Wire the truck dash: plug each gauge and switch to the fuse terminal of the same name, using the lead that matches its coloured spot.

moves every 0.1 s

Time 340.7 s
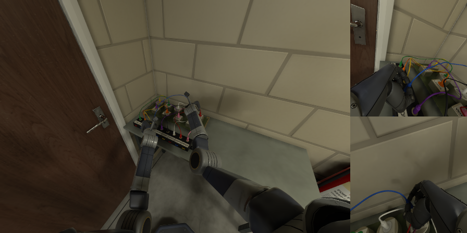C541 R527631431461561569586497551001t518534606i519557608m506544564r490542558l478541553e528603303 L466637388537556574587507451001t518466606i519443608m507456565r490458558l478459552e468629260

R500502498
hold
hold
hold
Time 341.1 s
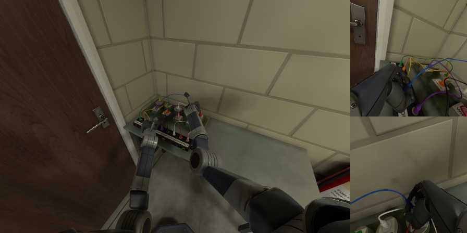C541 R527631431461561569586496551001t518534606i519557608m506544564r490542558l478541553e529603303 L466637388537556574587507451001t518466606i519443608m507456565r490458558l478459552e468629260

hold
hold
R500498497
hold
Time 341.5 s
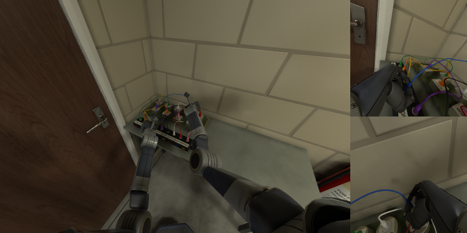C541 R527631430461561569586497551001t518534606i519557608m506544564r490542558l478541553e529603302 L466637388537556574587507451001t518466606i519443608m507456565r490458558l478459552e468629260

hold
hold
hold
hold
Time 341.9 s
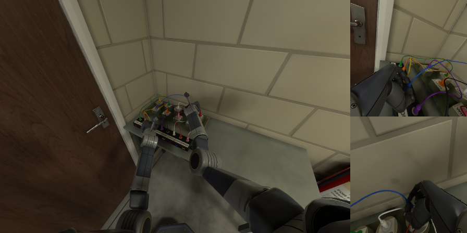C541 R527631430461561569586497551001t518534606i519557608m506544564r490542558l478541553e528603302 L466637388537556574587507451001t518466606i519443608m507456565r490458558l478459552e468629260

R500498497
R499498496
R498498494e494501497
R497498491
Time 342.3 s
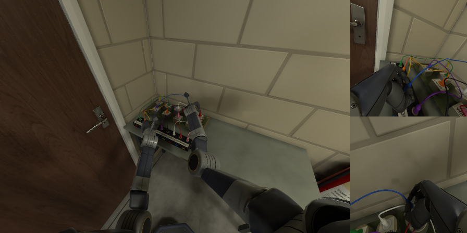C542 R526630429461561569586497551001t518534606i519557608m506544564r490542558l478541553e527604301 L466637388537556574587507451001t518466606i519443608m507456565r490458558l478459552e468629260

R496498490
R496498489
R496499489
R496499490
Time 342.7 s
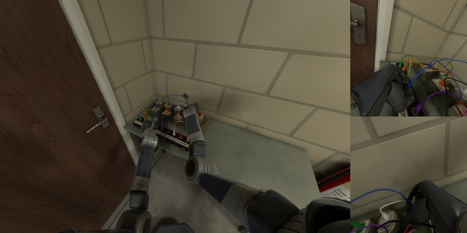C541 R524630425461561569586497551001t518534606i519557608m506544564r490542558l478541553e524607297 L466637388537556574587507451001t518466606i519443608m507456565r490458558l478459552e468629260

R497499491
R498499493
hold
R500499498
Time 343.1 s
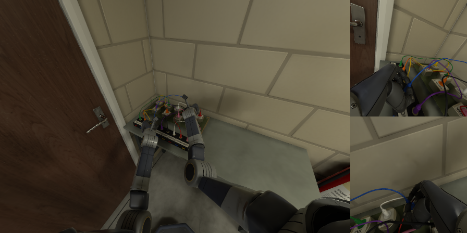C541 R524630423461561569586497551001t518534606i519557608m506544564r490542558l478541553e523609295 L466637388537556574587507451001t518466606i519443608m507456565r490458558l478459552e468629260

hold
hold
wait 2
R500501498501500500500
R500504498502500500500
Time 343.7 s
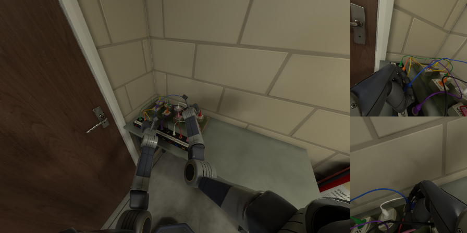C541 R524630423461561569586496551001t518534606i519557608m506544564r490542558l478541553e523609295 L466637388537556574587507451001t518466606i519443608m507456565r490458558l478459552e468629260

R500504498503500500500
R501503499503500500500
R501502500
R501501501
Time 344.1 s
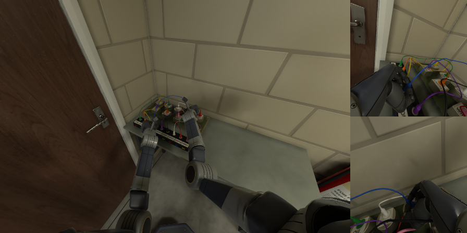C541 R524633423461558571586495551001t518534606i519557608m506544564r490542558l478541553e524611294 L466637388537556574587507451001t518466606i519443608m507456565r490458558l478459552e468629260

R502499503
R502499505
R502499505
R502499505
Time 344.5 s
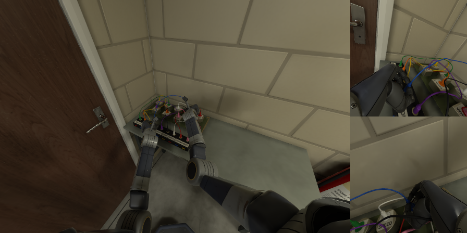C541 R525633425461558571586495551001t518534606i519557608m506544564r490542558l478541553e525609296 L466637388537556574587507451001t518466606i519443608m507456565r490458558l478459552e468629260

R502499504
R502498504
hold
hold
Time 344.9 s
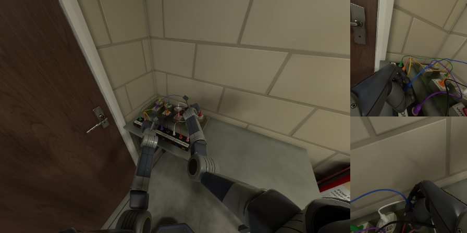C541 R525633428461558572586495551001t518534606i519557608m506544564r490542558l478541553e526607299 L466637388537556574587507451001t518466606i519443608m507456565r490458558l478459552e468629260

hold
hold
hold
hold
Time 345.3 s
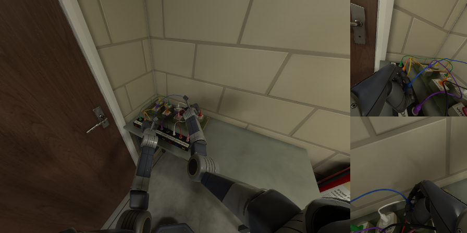C541 R525633428461558571586495551001t518534606i519557608m506544564r490542558l478541553e526607299 L466637388537556574587507451001t518466606i519443608m507456565r490458558l478459552e468629260

hold
hold
R499499497498501498500
R499499496496501497500
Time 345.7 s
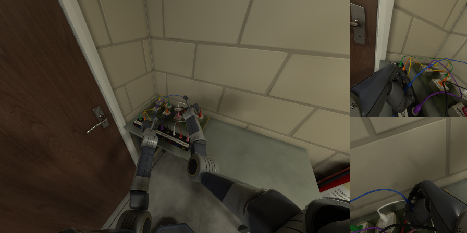C541 R525633427462560571586494550001t518534606i519557608m506544564r490542558l478541553e526607299 L466637388537556574587507451001t518466606i519443608m507456565r490458558l478459552e468629260

R498498495494500497500
R498498494493500497500
R498499494493500496500
R498500494494500497500
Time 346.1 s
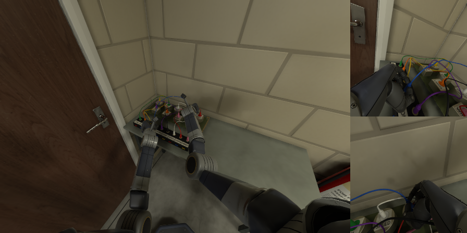C541 R525633425466568565586495551001t518534606i519557608m506544564r490542558l478541553e525604300 L466637388537556574587507451001t518466606i519443608m507456565r490458558l478459552e468629260

R498499495496500498500
R499498497497501498500
hold
R500499498500500500500
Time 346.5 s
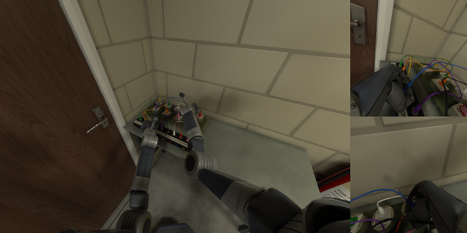C541 R524633424468572561586495550001t518534606i519557608m506544564r490542558l478541553e524603300 L466637388537556574587507451001t518466606i519443608m507456565r490458558l478459552e468629260

hold
hold
hold
hold
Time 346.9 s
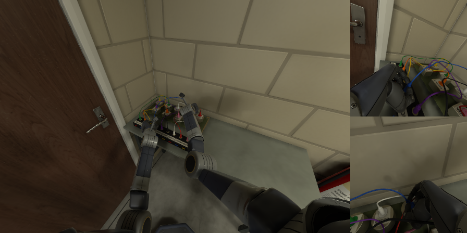C541 R524633424468572561586495550001t518534606i519557608m506544564r490542558l478541553e524603300 L466637388537556574587507451001t518466606i519443608m507456565r490458558l478459552e468629260

R500500499
R501501499501500500500
R501500500
R501499501
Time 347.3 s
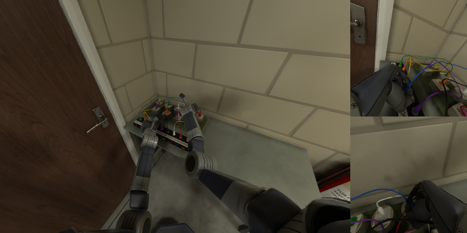C541 R524634425468572562586495550001t518534606i519557608m506544564r490542558l478541553e524604300 L466637388537556574587507451001t518466606i519443608m507456565r490458558l478459552e468629260

R501498503
R501499504
R502499505
R501498505
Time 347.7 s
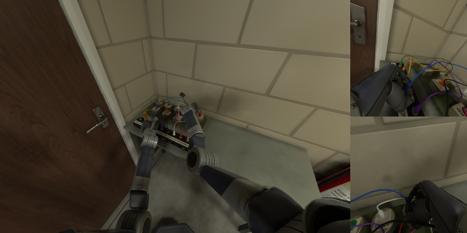C541 R525634427468572562586495550001t518534606i519557608m506544564r490542558l478541553e526601303 L466637388537556574587507451001t518466606i519443608m507456565r490458558l478459552e468629260

R500499504
R501499502
R501499500
hold
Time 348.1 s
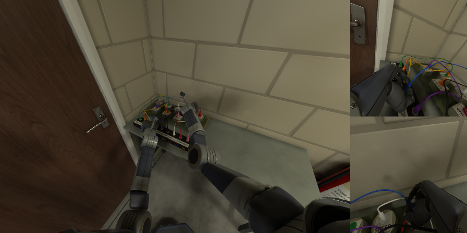C541 R525634429468572562586495550001t518534606i519557608m506544564r490542558l478541553e527599305 L466637388537556574587507451001t518466606i519443608m507456565r490458558l478459552e468629260

hold
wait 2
R500497496
R499496494502500501500
R498495491503500502500
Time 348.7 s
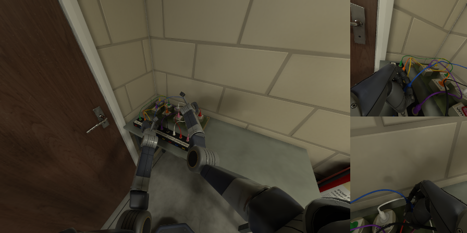C542 R524633427467570563586495550001t518534606i519557608m506544564r490542558l478541553e526600303 L466637388537556574587507451001t518466606i519443608m507456565r490458558l478459552e468629260

R498494489503500502500
R498493488504500503500
R499492488504500503500
R499491488504499503500
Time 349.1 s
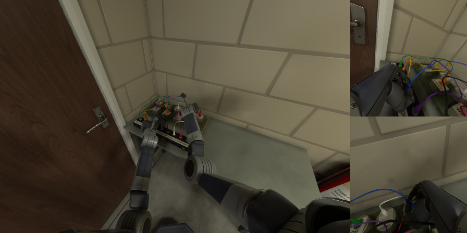C541 R524630423464565567586496550001t518534606i519557608m506544564r490542558l478541553e523606297 L466637388537556574587507451001t518466606i519443608m507456565r490458558l478459552e468629260

R498491488504499502500
R499493490503500502500
R499495492503500502500
R500497495
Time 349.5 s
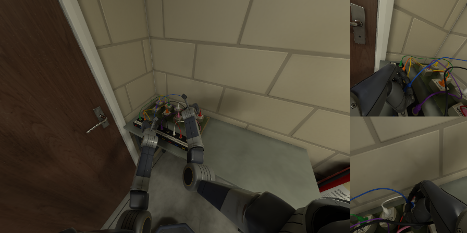C541 R523628419462561570586496551001t518534606i519557608m506544564r490542558l478541553e522611292 L466637388537556574587507451001t518466606i519443608m507456565r490458558l478459552e468629260

hold
hold
hold
R500498499
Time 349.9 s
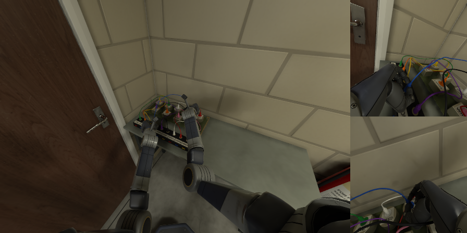C541 R523628419462561570586496551001t518534606i519557608m506544564r490542558l478541553e522611292 L466637388537556574587507451001t518466606i519443608m507456565r490458558l478459552e468629260

hold
hold
hold
hold
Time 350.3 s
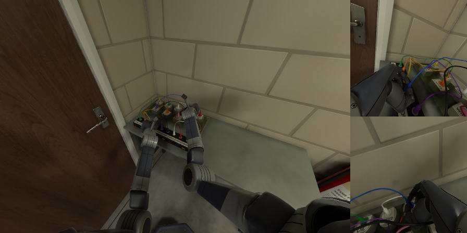C541 R523627419462561570586496551001t518534606i519557608m506544564r490542558l478541553e522611292 L466637388537556574587507451001t518466606i519443608m507456565r490458558l478459552e468629260

hold
R501503498501500501500
R502507497503500502500
R503509496504500502500
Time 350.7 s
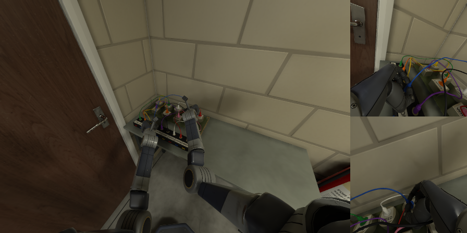C541 R524629419461558571586496551001t518534606i519557608m506544564r490542558l478541553e523612291 L466637388537556574587507451001t518466606i519443608m507456565r490458558l478459552e468629260

R503508496504500502500
R503507497504500502500
R504506499503500502500
R505504503502500501500
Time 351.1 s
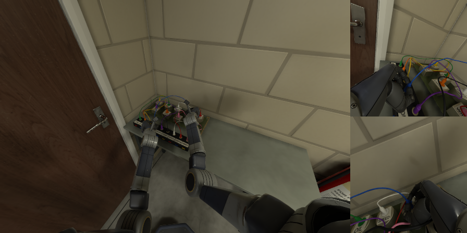C541 R525632419459554574586496550001t518534606i519557608m506544564r490542558l478541553e524615289 L466637388537556574587507451001t518466606i519443608m507456565r490458558l478459552e468629260

R505501507
R505499508
R505499508
R506498508
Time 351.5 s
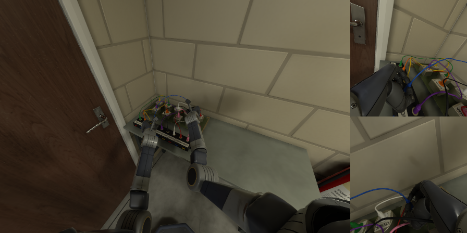C541 R527633423459553574586496550001t518534606i519557608m506544564r490542558l478541553e526613292 L466637388537556574587507451001t518466606i519443608m507456565r490458558l478459552e468629260

R505498508
R502499507
R499499506
R496499503
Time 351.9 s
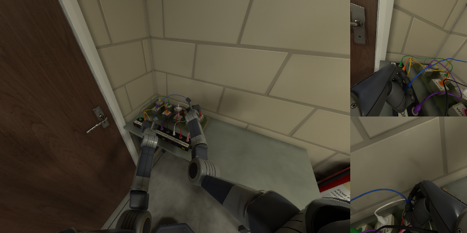C541 R528633426459553574586496550001t518534606i519557608m506544564r490542558l478541553e527610296 L466637388537556574587507451001t518466606i519443608m507456565r490458558l478459552e468629260

R495498501
R495498500
R496499499
hold
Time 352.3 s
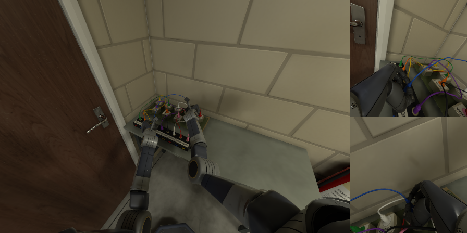C541 R526633427459553574586496550001t518534606i519557608m506544564r490542558l478541553e527609297 L466637388537556574587507451001t518466606i519443608m507456565r490458558l478459552e468629260

hold
hold
hold
hold
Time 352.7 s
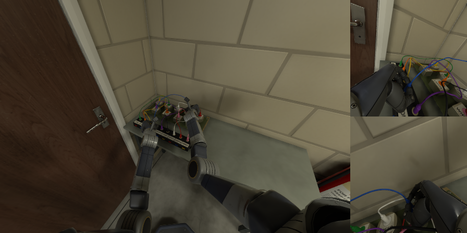C541 R525633427459553574586496550001t518534606i519557608m506544564r490542558l478541553e527609297 L466637388537556574587507451001t518466606i519443608m507456565r490458558l478459552e468629260

hold
hold
hold
hold
hold
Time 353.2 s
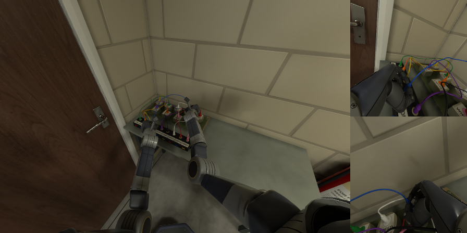C541 R526633427459553574586496550001t518534606i519557608m506544564r490542558l478541553e527609297 L466637388537556574587507451001t518466606i519443608m507456565r490458558l478459552e468629260

R500499500497500498500 L500502500503501498500
R499499501495500497500 L501504501506501496500
L502504504504500497500
R500500499 L504502506e507495506
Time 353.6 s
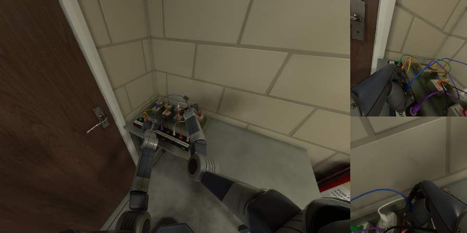C541 R525633428461558572586496551001t518534606i519557608m506544564r490542558l478541553e527607299 L467639390540551576587507451001t518466606i519443608m507456565r490458558l478459552e468630260

R501501498 L504500507
R501501498 L505499507
R501501497 L503499505
R501501495 L502499503
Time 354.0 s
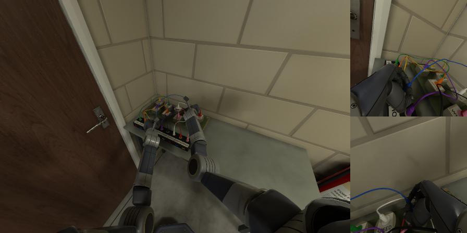C541 R526634427461558572586496551001t518534606i519557608m506544564r490542558l478541553e527607299 L468639393540551576587507451001t518466606i519443608m507456565r490458558l478459552e470628263

R502501494
R503500495 L500501499
hold
L500501499
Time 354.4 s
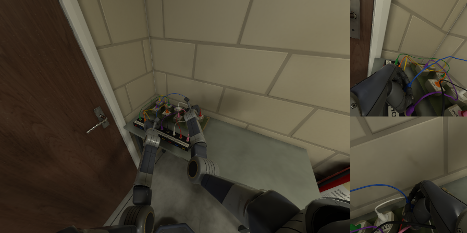C541 R526634426461558572586496551001t518534606i519557608m506544564r490542558l478541553e526608297 L469639393540551576587507451001t518466606i519443608m507456565r490458558l478459552e470628263

L500502499
L500502499
L499502498
L499501497
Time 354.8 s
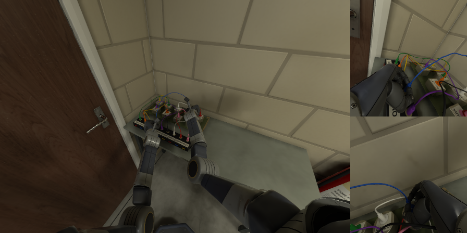C541 R526634426461558572586496551001t518534606i519557608m506544564r490542558l478541553e526608297 L468640393540551576587507451001t518466606i519443608m507456565r490458558l478459552e470628263

R500499498 L498500496
L498500496
L499500497
hold
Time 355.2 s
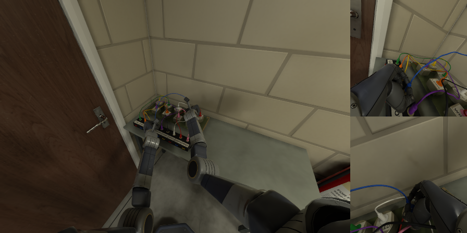C541 R526634426461558572586496551001t518534606i519557608m506544564r490542558l478541553e526609297 L468641392540551576587507451001t518466606i519443608m507456565r490458558l478459552e470628262

hold
hold
hold
hold
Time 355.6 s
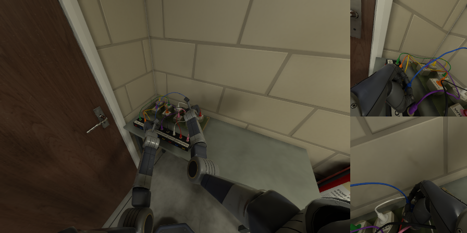C541 R526634426461558572586496551001t518534606i519557608m506544564r490542558l478541553e526609297 L468641392540551576587507451001t518466606i519443608m507456565r490458558l478459552e470628262

hold
hold
L500500499
R501500498498500499500t500508497i501493497m500500501 L500501499t502493497i501507496
R500501498497500498500t501512494i502488494 L500502499499500500500t502488494i502511493
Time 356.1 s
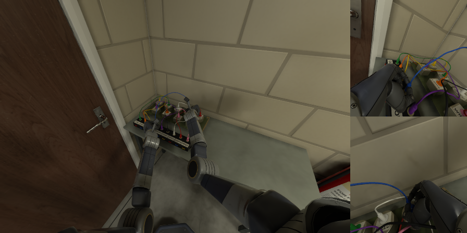C541 R526634426461559571586496551001t518534606i519557608m506544564r490542558l478541553e526608297 L468641392540551576587507451001t518466606i519443608m507456565r490458558l478459552e470628262

R500502498497500498500t501514492i502487492m500500499r500501499l500500499 L500502499499500501500t502486493i502513492m500499499r499499499
R501502499497500498500t501515492i502486492 L500502500499500501500l500500499
R501502499497501498500i502486491 L500502500498500501500t500485493
R501503499497501498500r500501499l500501499 L500503499i501513492m500500499r500499499
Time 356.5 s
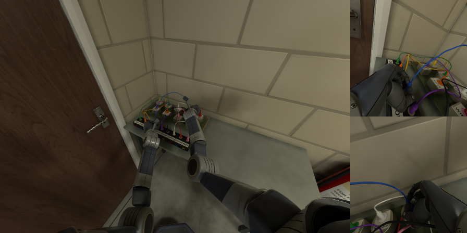C541 R526635426463563569586495551001t519535606i521556608m506544563r490543557l478541552e526607299 L468641393539553575587507450001t520465607i520444608m506455564r490457557l478459551e470628263

R502504499497500499500m500501499 L500504499498500501500
R502503499497500499500 L500505499
R501502498
R500502498499500499500
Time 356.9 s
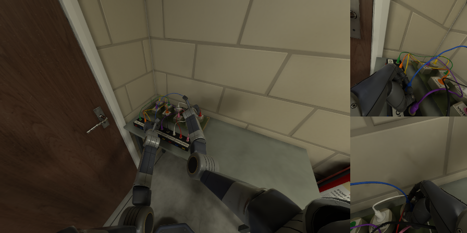C541 R527636426464566566586496550001t518534607i520556608m506545563r490543556l478542551e526606300 L468642392538555575587507450001t519465607i518443608m507455563r490457556l478459551e470628263

hold
hold
hold
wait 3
R501500498 L500500499t500488493i502511493
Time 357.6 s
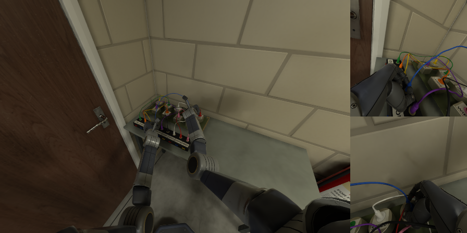C541 R526636426465566566586496551001t518534607i520556608m506545563r490543556l478542551e526606300 L468642392538555574586507450001t519465607i518443608m507455563r490457556l478459551e470628263

R500498498t500512494i501490494m500499502r500499501l501499501 L500498499t500495498i501505498
R500494499500500502500t500504497i500498497m500498507r500498505l501499503e496496501 L500494500497500500500t500501500i500499500
R500490499501500503500t499498500i499505499m500500508r500499506l501497506 L501489500494500499500t500502500i500498500
R499486499502500504500t500497500i499506499m500499509r500499505l501498507 L501485500493499499500t501504501i500497500
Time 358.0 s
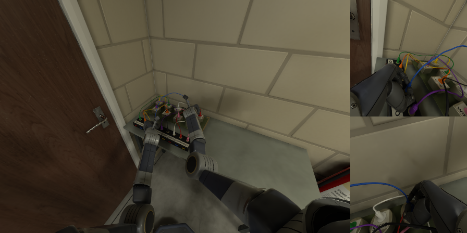C542 R526635426463565566586498550001t518534606i519558607m506544568r490541560l478540554e525605299 L468640392539558571587504450003t519466607i518442608m507455563r490457556l478459551e470627264

R499486499502500504500t500496500i499506500r500500502 L501486499493499499500t501504501i500497499
R500492499t500498500i499503500r500500502l500499502 L501493498t499502500i499496500m500501504r500500503l501501503
Rr500500502l500500501 Lt498500499m500500506r500502506
Ri500499500l500500501 Lm500500506r500501503l501502506
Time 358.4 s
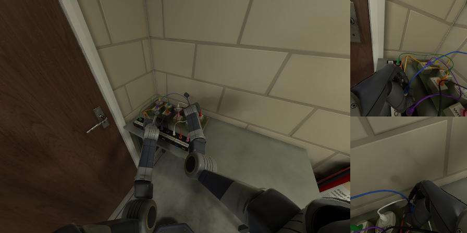C541 R526631426461563567586500550006t517531606i518563607m506543574r490541563l478539559e524604299 L468637392538562568587500451007t519469608i518438608m507456566r490457559l479459553e472625267

Rr500500502 Lt499499499m500500506r500502505
L500499499m500501505r500502503l500500503
Rr500499501 Lr500502503l500500502
R500499498t500504500i500496500r500499501 Lt500496500i501505500m500500503r500501503l500500502
